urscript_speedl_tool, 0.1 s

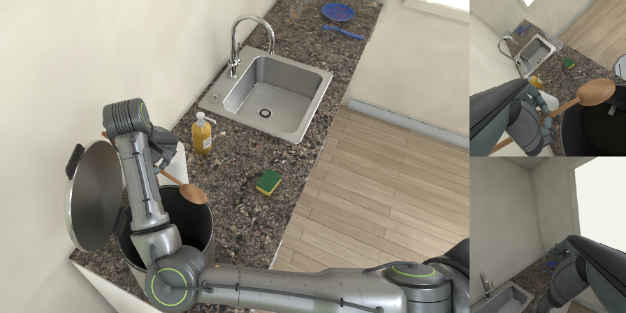R 878 557 970, -71 60 37, 18 -35 92, 114, tips 18 -13 147, 25 124 148, 5 125 149, -15 125 145, -33 123 122. L -173 756 522, -21 96 -20, -47 -28 -84, 0, tips 21 -43 127, 22 -65 130, 8 -54 75, -12 -51 67, -26 -50 61. Camera 1164, 3 80 60, 100 -4 0

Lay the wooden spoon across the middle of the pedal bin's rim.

speedl(in_tool([0.001, 0.000, 0.001, 0.00, 0.00, 0.00]), a=5) # right
rq_move(0) # right
set_thumb([0.000, 0.000, 0.000]) # right
set_index([0.000, 0.000, 0.000]) # right
set_middle([0.000, 0.000, 0.000]) # right
set_ring([0.000, 0.000, 0.000]) # right
set_little([0.000, 0.000, 0.000]) # right
speedl(in_tool([0.152, 0.117, 0.041, 0.08, -0.11, 0.71]), a=5) # left
rq_move(254) # left
set_thumb([0.000, 0.000, 0.000]) # left
set_index([0.000, 0.000, 0.000]) # left
set_middle([0.000, 0.000, 0.000]) # left
set_ring([0.000, 0.000, 0.000]) # left
set_little([0.000, 0.000, 0.000]) # left
